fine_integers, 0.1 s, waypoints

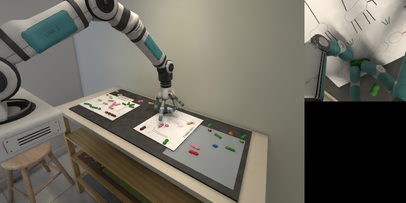R 673 -176 28, -1 -14 -99, 6 99 -14, 20, tips 0 -18 133, 112 -36 130, 10 15 132, -11 14 133, -113 -37 129. Base. Camera -5 -543 453, 74 52 -43, 58 -81 3
67283,-17616,2816,-931,-31245,2205,1963,0,-1787,13277,11216,-3625,12952,1011,1450,13208,-1077,1430,13286,-11261,-3671,12932,0,0,0

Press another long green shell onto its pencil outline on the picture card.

67467,-17660,2114,-932,-31255,2212,1975,0,-1797,13275,11227,-3619,12943,1017,1462,13203,-1092,1435,13281,-11251,-3673,12941,0,-5,-4
